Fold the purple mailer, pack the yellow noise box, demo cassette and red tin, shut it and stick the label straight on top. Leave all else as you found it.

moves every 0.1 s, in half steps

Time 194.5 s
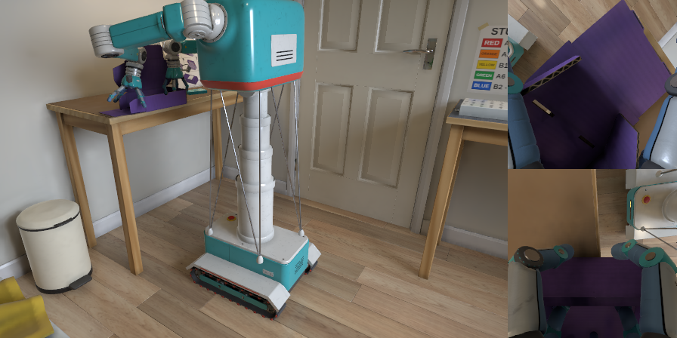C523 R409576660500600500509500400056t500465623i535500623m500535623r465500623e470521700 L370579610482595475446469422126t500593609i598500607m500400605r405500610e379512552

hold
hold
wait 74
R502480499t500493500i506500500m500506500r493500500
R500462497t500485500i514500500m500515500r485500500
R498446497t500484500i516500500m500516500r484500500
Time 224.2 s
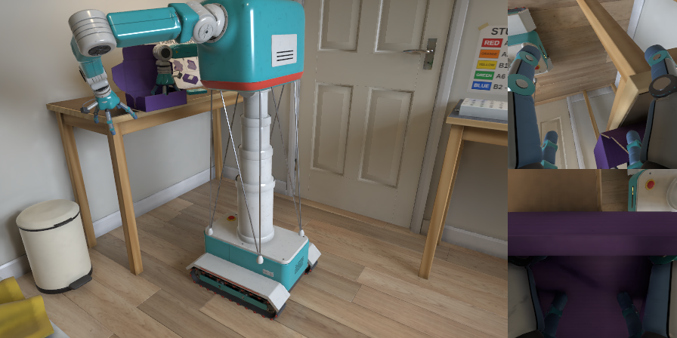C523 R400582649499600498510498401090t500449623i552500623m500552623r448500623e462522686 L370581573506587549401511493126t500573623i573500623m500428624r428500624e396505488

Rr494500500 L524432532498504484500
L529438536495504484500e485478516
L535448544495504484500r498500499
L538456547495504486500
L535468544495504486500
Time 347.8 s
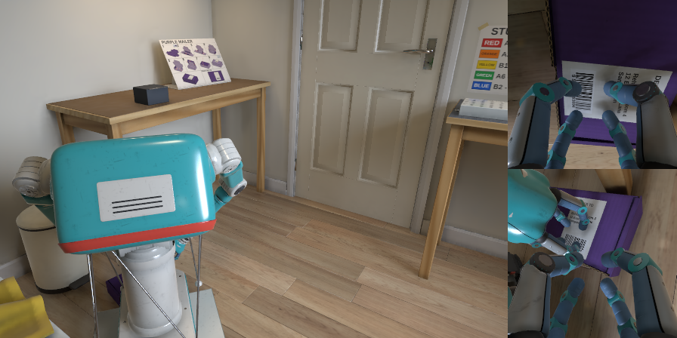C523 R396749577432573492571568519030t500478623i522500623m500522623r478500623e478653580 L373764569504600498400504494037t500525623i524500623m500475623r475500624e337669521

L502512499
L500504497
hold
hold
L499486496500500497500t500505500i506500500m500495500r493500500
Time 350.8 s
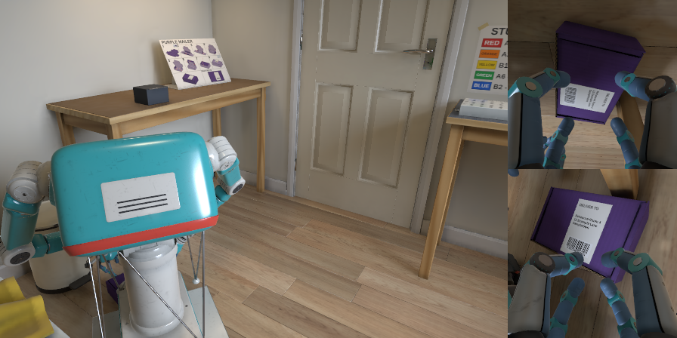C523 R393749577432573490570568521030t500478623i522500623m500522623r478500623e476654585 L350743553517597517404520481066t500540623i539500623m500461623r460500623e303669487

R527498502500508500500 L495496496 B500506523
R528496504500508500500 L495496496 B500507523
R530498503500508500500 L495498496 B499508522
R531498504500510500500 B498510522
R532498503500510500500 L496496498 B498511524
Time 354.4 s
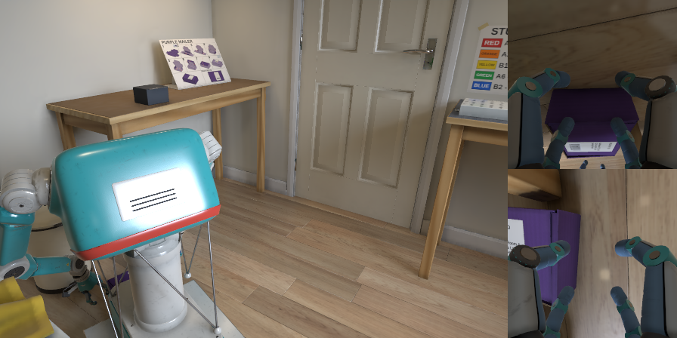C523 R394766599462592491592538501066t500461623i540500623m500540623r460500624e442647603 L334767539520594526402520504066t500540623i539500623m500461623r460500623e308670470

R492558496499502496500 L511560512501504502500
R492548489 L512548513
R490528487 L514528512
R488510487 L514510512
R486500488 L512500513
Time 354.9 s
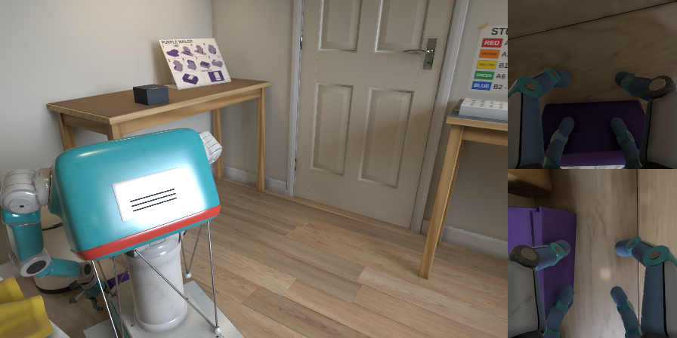C523 R391775596463592491593537500066t500461623i540500623m500540623r460500623e435657592 L337777542520594526402519505066t500540623i539500623m500461623r460500623e319673479

R489498488 L512498509
R491496492 L509496506
L509496506
R492498493r498500500
Rr497500500 Lm500498500
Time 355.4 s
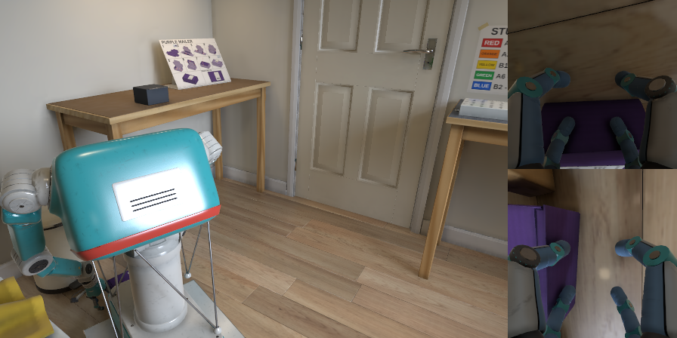C523 R390775596463593491593537501066t500461623i540500623m500540623r463500623e434657592 L338777543520594526402519505065t500540623i539500623m500461623r461500623e320673480

Rr496500500
hold
Rr495500500
R494494492t500499500r494500500 L508492504m500497500
R496490491 L510488503
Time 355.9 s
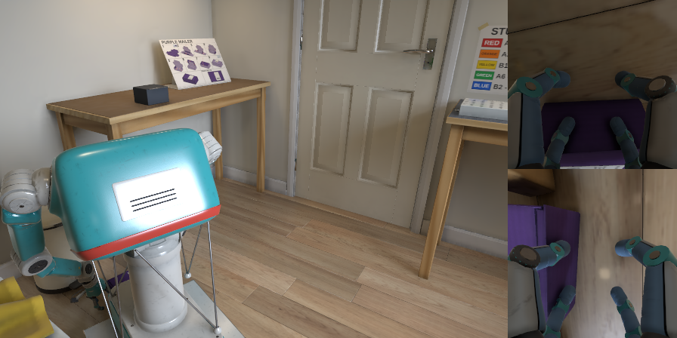C523 R390775596463593491593537501066t500461623i540500623m500540623r463500623e435657592 L338776543520595526402519505065t500540623i539500623m500462623r461500623e320673480

R498484491r493500500 L511482502r498500500
R500480490 L513480500e484496492
R500482490r492500500 L510480500m500496500r497500500
R497486490 L507484502m500495500r496500500
Rr492500501 L507490502m500495501
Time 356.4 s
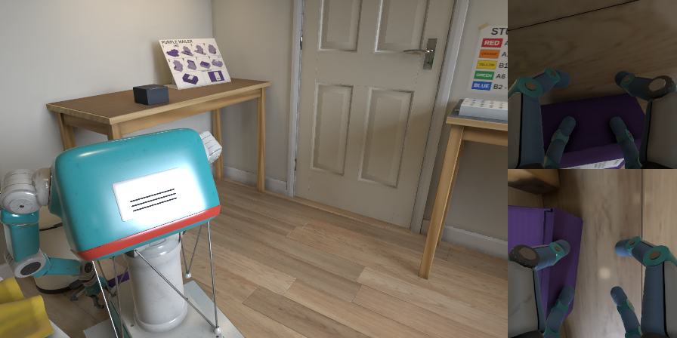C523 R391772595463593492593537501066t500460623i540500623m500540623r461500623e437654596 L339773542520595526402519505064t500540623i539500623m500462623r461500623e316672478

R495492494 Lm500494501
hold
Lm500494500
Lm500493500r497500500
R494500495 L506498505
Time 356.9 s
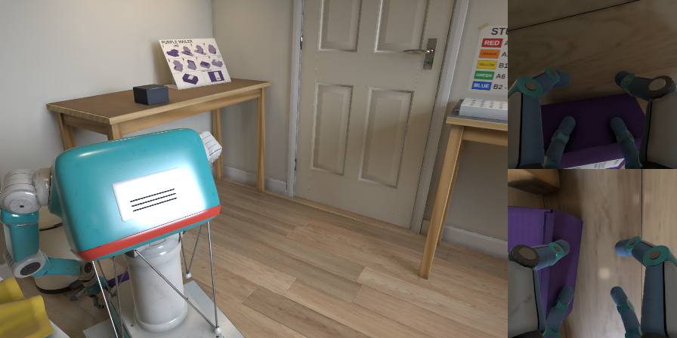C523 R391772595463593492593537501067t500460623i540500623m500540623r460500624e437654597 L339773542520595526402519505065t500540623i539500623m500462623r461500623e316672477

R492506496 L505502506r496500500
R490512497r495500500 L502510509m500493500
R489512498 L500512510
R493508500 L499508506r498500501
R500502503r495500499 L497502500
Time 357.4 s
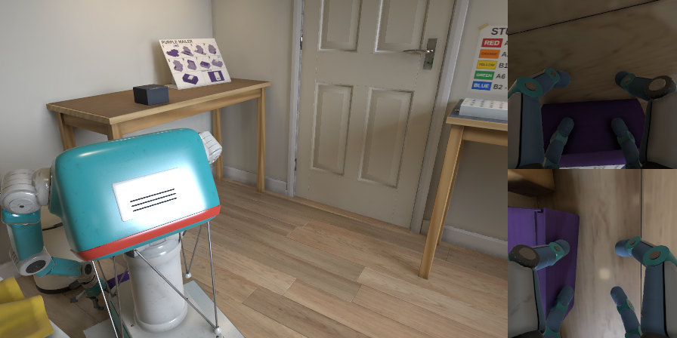C523 R391775596463593491593537501067t500460623i540500623m500540623r459500624e435657592 L338776543520594526402519505068t500540623i539500623m500459623r459500623e319672480

R508500507r496500499 L492498493
R512498509 L490498490m500497500r501500500
Rr501500500 L491498492m500501500
Rr504500500 Lm500504500r502500499
Lm500505500
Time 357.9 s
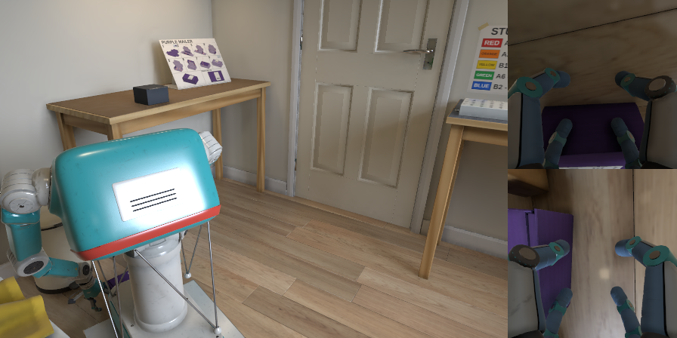C523 R392775597463592491593537500067t500460623i540500623m500540623r458500623e436657592 L336777541520594526402519505069t500540623i539500623m500457623r459500623e318672479

Lr501500500
hold
hold
R501496502
hold
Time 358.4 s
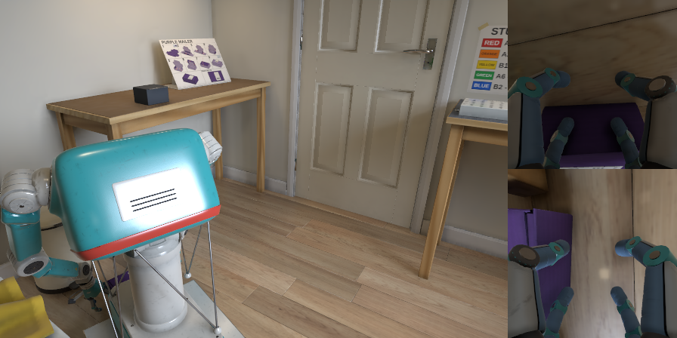C523 R392775598463592491593537500067t500460623i540500623m500540623r460500623e436657592 L336777541520594526402519505067t500540623i539500623m500460623r460500623e318672479

hold
R500496500
hold
hold
R508492507t500492500i509500500m500509500r492500500 L496496495495500504500t500508500i509500500m500492500r492500500
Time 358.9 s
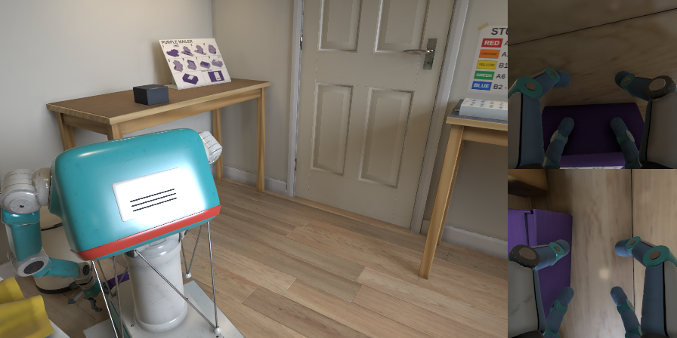C523 R392775598463592491593537500067t500460623i540500623m500540623r459500623e436657593 L336777541520595526402519505067t500540623i539500623m500460623r460500623e318672479

R515486514500502500500t500483500i517500500m500517500r484500500 L490494490489500508500t500517500i517500500m500483500r484500500
R522482519497508500500t500476500i524500500m500524500r476500500 L485490486487500512500t500524500i524500500m500476500r476500500
R522480519493516498500t500477500i526500500m500526500r474500500 L484490485485498514500t500523500i526500499m500474499r474500499
R516486515488534494500 L487494490490498510500i519500499
R509494508483552490500t500491499m500509499 L494496495494500505500t500509499m500490499r490500499
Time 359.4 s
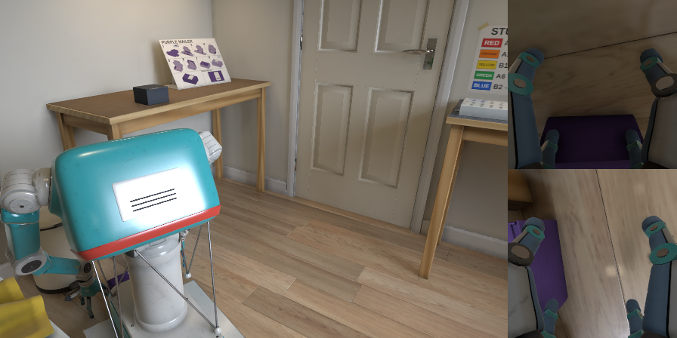C523 R397772602465593492592533480126t500430624i572500623m500572623r428500623e439653598 L333776538511598515401510503126t500570623i571500623m500429623r429500623e316672479

R504498502480562490500 L498498497
R501498502480566490500 L497496500t500502500
R501498502480566490500 L498498497
R500498503480568490500 L498498497
R501498502482568489500 L498498497
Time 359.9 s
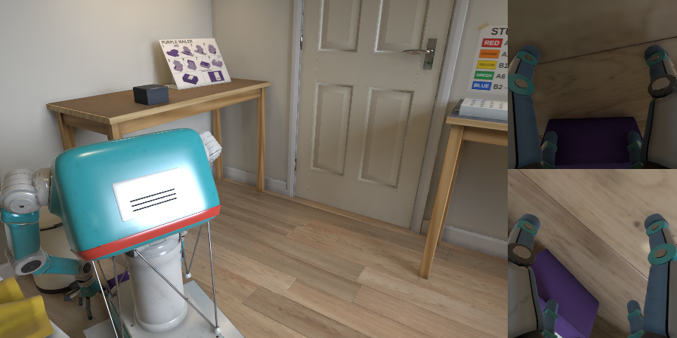C523 R398772603471595495564516425126t500427623i573500623m500573623r428500624e434651597 L332776537510598514401510503126t500573623i573500623m500427623r427500623e316671480

R500498503483568490500
R501498502484568492500 L499498498
R501498502484566492500 L498498497
R501498502487562492500
R500500500490552493500
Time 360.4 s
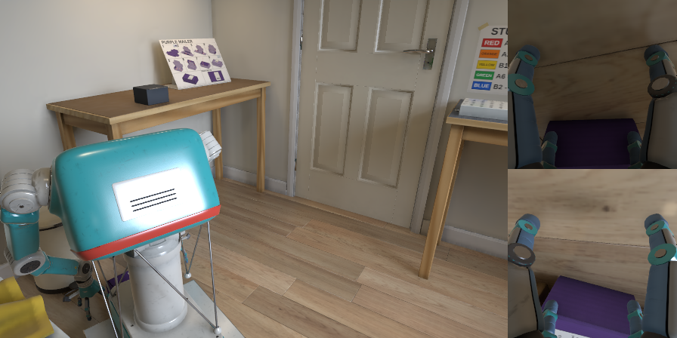C523 R399773604477597498511500401126t500427623i573500623m500573623r428500623e427650596 L331776536510598514401510503126t500573623i573500623m500427623r427500623e316671479

R498502497494534495500 L500498500
R496504495496516498500
R495504494 L501498502
R495504494 L501498502
R496502495 L501498502
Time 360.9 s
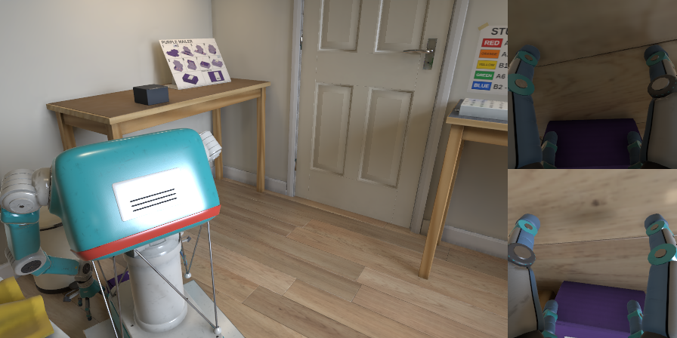C523 R398775602478597498499497400126t500427623i573500623m500573623r428500623e426652593 L332776537511598514401510503126t500573623i573500623m500427623r427500623e316671479

R498500497
L500498500
R499498498
hold
hold
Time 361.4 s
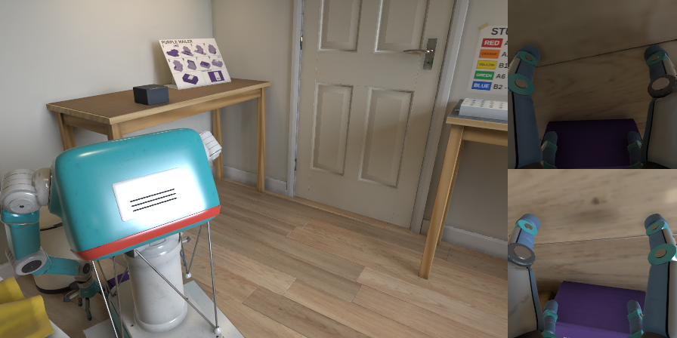C523 R397775602478598498500497400126t500427623i573500623m500573623r428500623e426652592 L332776537511598514401510503126t500573623i573500623m500427623r427500623e316671480

hold
hold
Re508504501
R502498499
R503498500
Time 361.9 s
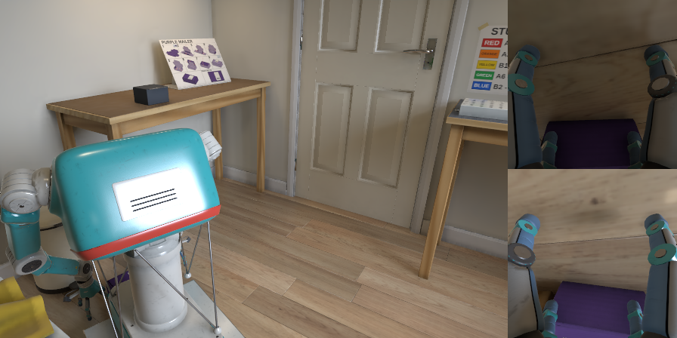C523 R397775602478597498500497400126t500427623i573500623m500573623r428500623e427653593 L332776537510598514401510503126t500573623i573500623m500427623r427500623e317671480

Re507502502
R501496502502500499500
Re508502501
hold
hold
